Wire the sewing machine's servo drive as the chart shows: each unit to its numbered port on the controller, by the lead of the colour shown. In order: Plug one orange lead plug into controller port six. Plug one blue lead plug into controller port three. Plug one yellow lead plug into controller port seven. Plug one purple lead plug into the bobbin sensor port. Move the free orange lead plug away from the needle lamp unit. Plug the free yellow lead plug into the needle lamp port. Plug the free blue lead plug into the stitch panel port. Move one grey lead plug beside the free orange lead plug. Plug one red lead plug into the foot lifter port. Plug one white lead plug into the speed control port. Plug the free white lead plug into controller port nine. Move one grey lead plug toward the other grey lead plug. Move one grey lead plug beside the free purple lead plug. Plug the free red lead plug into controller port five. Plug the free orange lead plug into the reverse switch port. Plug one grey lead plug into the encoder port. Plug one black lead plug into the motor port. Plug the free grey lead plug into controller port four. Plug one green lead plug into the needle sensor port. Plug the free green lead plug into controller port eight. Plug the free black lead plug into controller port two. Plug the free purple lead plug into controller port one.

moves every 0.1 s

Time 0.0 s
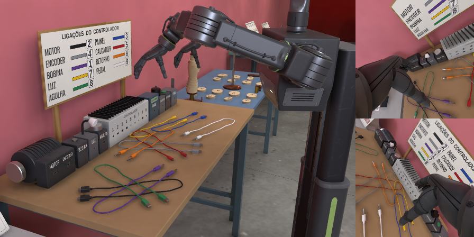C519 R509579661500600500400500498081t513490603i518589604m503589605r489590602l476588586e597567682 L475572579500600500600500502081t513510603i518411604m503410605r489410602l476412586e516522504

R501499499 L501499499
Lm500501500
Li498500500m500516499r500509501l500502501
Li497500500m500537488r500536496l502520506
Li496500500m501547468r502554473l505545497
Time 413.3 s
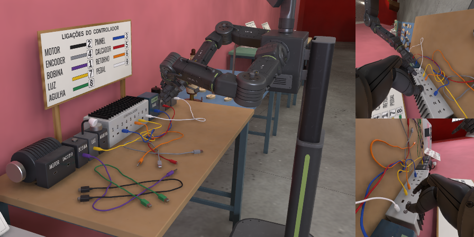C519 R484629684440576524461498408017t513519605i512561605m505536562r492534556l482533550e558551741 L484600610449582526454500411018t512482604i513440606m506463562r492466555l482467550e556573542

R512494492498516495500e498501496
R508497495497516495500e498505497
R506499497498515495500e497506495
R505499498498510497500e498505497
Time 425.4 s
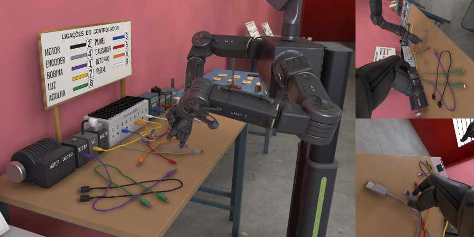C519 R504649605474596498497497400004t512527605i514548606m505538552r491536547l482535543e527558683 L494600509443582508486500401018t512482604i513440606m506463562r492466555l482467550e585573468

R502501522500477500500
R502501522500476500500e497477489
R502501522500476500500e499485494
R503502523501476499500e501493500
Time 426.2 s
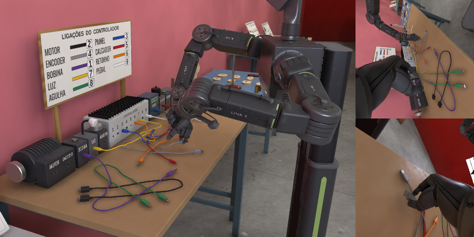C519 R505650619479596485550497413004t512527605i514548606m505538552r491536547l482535543e528551682 L494600509443582508486500401018t512482604i513440606m506463562r492466555l482467550e585573468

R503502522500477500500e502509506
R502502522500477500500e502510506
R502502522501477500500e502512506
R502502522501476500500e502514506
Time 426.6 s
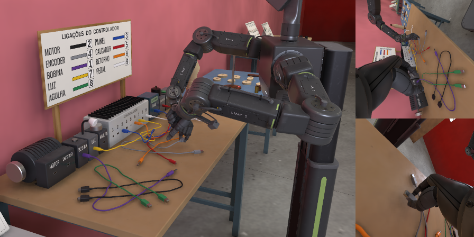C519 R506651625483596480569497427004t512527605i514548606m505538552r491536547l482535543e529553684 L494600509443582508486500401018t512482604i513440606m506463562r492466555l482467550e585573468

R502503522501476500500e503516507
R502505521500477500500e502517505
R502510520500478500500e500521502 Le499499500
R503516519500479500500t503522492i504477489e500525500
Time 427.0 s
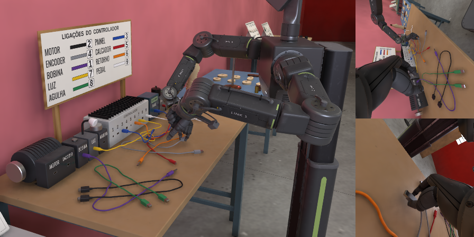C519 R507653632489596476587497451004t512527605i514548606m505538552r491536547l482535543e529559687 L494600509443582508486500401018t512482604i513440606m506463562r492466555l482467550e585573468

R503517515501484500500t502516495i503482493e500524499
R502514509501490500500t502514496i503484494
R501508505t501511497i502487495
R501504502500498500500i501488495
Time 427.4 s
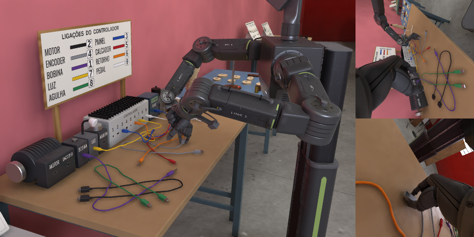C519 R507657635492597475592497461004t511526605i516548606m505538552r491536547l482535543e529565686 L494600509443582508486500401018t512482604i513440606m506463562r492466555l482467550e585573468

Rt502514496i500486494
Rt503517495i502485494
Rt504519494i503483493
Rt505521493i504481492
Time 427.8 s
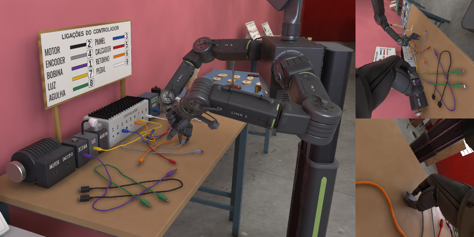C519 R507657635493597475592497462004t510526605i515548606m505538552r491536547l482535543e529565686 L494600509443582508486500401018t512482604i513440606m506463562r492466555l482467550e584573468

R501500501i503480491
hold
hold
hold
hold
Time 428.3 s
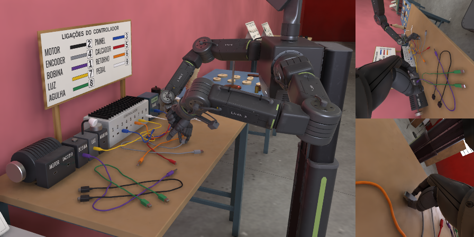C519 R507657635493597475592497462004t511526605i514548606m505538552r491536547l482535543e529565686 L494600509443582508486500401018t512482604i513440606m506463562r492466555l482467550e585573468

hold
hold
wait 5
Rt504518494i502483493
Rt502508498i501493497
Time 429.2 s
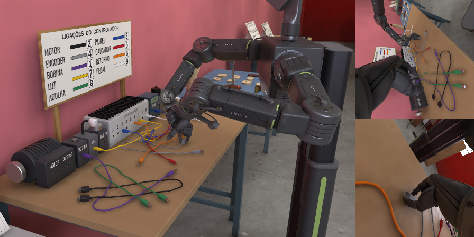C519 R507657635492597475592497462004t511526605i517547606m505538552r491536547l482535543e529565686 L494600509443582508486500401018t512482604i513440606m506463562r492466555l482467550e585573468

R501500501t500499500i499500500
Ri497502500
Rt500499500i499502500
Rt500499500i499503500
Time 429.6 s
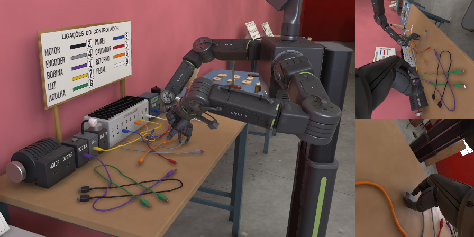C519 R507657635493597475592497462007t510523605i515549606m505538552r491536547l482535543e529565686 L494600509443582508486500401018t512482604i513440606m506463562r492466555l482467550e585573468

Rt500496500i499506500
Rt501491499i498512499m500499505r500500501l500500502
Rt502491499i498511499m500499504r500498505l500498504
Ri499506500m500499506r500499504l501498505
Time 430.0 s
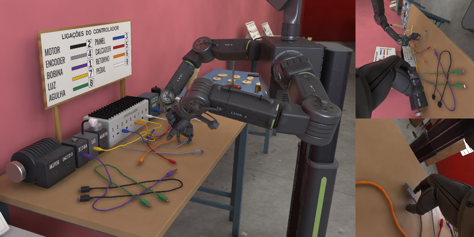C519 R507657635492597475592497462020t512516604i513561605m505537556r491535550l481534546e529565686 L494600509443582508486500401018t512482604i513440606m506463562r492466555l482467550e585573468

Rt501499500m500500505r500498506l500499503
R501497501t500502500m500500505
R502492502i500499500l500500501e503498505
R504481506t500503500m500500502r500500502e508495514
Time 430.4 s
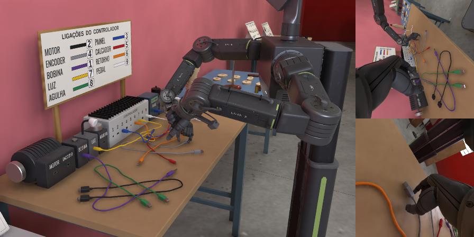C519 R507656635492597476592497462020t512517604i513561605m505536561r492533554l481534548e530565687 L494600509443582508486500401018t512482604i513440606m506463562r492466555l482467550e585573468

R506469511l501500501e515492524
R507457516e519483529
R508449519l500500501
R507451515
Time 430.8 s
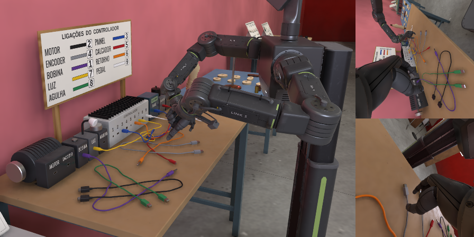C519 R509642640492597475592498461018t512518604i513561605m505536562r492534555l482534549e535559696 L494600509443582508486500401018t512482604i513440606m506463562r492466555l482467550e585573468

R505459510
R503473505
hold
R501494501
